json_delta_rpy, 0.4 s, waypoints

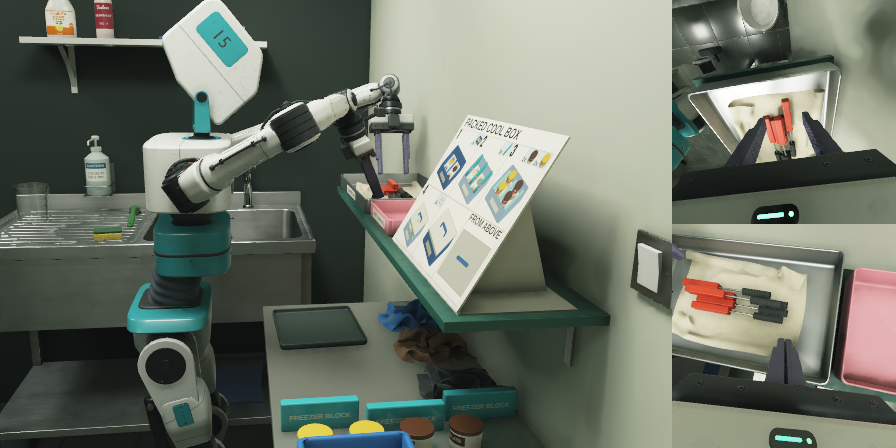R 522 -83 358, 41 14 -90, 6 -99 -12, 2. L 617 151 382, 0 -34 -94, 100 -1 0, 67. Base. Camera 178 -1683 673, 14 96 -24, 99 -14 1

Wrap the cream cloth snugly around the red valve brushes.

{"right": {"position": {"x": 1.0, "y": -0.3, "z": -0.9}, "grip": 0.00}, "left": {"position": {"x": 0.0, "y": -0.1, "z": -1.2}, "rotation": {"roll": 0.3, "pitch": 0.1, "yaw": 0.3}, "grip": 0.48}, "base": {"forward": -0.1, "left": 0.0, "turn_left": 0.0}}
